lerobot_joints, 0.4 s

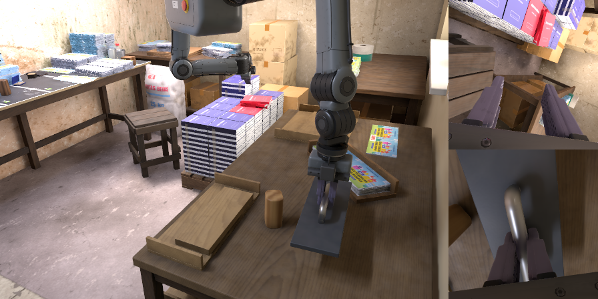R joints 6 106 -104 94 7 12 -131, -15 -686 120, 0 0 -100, 63 -78 0, 16. L joints -11 6 -11 105 60 -43 -92, 449 402 138, 53 59 -61, 42 44 79, 50. Torso joints 547. Base. Camera -587 -1226 619, 43 80 -43, 88 -48 -3
{"right_j1.pos": 6.4, "right_j2.pos": 106.1, "right_j3.pos": -104.2, "right_j4.pos": 93.6, "right_j5.pos": 7.4, "right_j6.pos": 12.2, "right_j7.pos": -131.0, "right_grip.pos": 17, "left_j1.pos": -10.7, "left_j2.pos": 6.3, "left_j3.pos": -10.7, "left_j4.pos": 105.1, "left_j5.pos": 60.3, "left_j6.pos": -42.8, "left_j7.pos": -91.6, "left_grip.pos": 54, "t1.pos": 546.7, "forward.pos": 0.0, "left.pos": 0.0, "turn_left.pos": 0.0}

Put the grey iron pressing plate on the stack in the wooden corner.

{"right_j1.pos": 5.3, "right_j2.pos": 112.7, "right_j3.pos": -93.3, "right_j4.pos": 104.6, "right_j5.pos": -2.1, "right_j6.pos": 7.8, "right_j7.pos": -136.4, "right_grip.pos": 0, "left_j1.pos": -10.7, "left_j2.pos": 6.2, "left_j3.pos": -10.7, "left_j4.pos": 105.0, "left_j5.pos": 60.3, "left_j6.pos": -42.7, "left_j7.pos": -91.5, "left_grip.pos": 54, "t1.pos": 547.2, "forward.pos": -0.2, "left.pos": -0.1, "turn_left.pos": 0.0}
